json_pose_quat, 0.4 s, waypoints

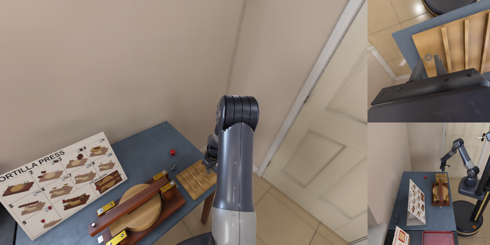R 467 -141 835, 0 0 -100, -39 92 0, 30. Base. Camera 25 132 1566, 76 -20 -61, -25 -97 0
{"arm": {"position": [0.467, -0.141, 0.835], "rotation": [0.002, 0.198, -0.980, -0.001], "gripper": 0.030}, "base": [0.000, 0.000, 0.000]}

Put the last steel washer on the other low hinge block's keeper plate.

{"arm": {"position": [0.467, -0.141, 0.817], "rotation": [-0.003, 0.200, -0.980, -0.003]}}
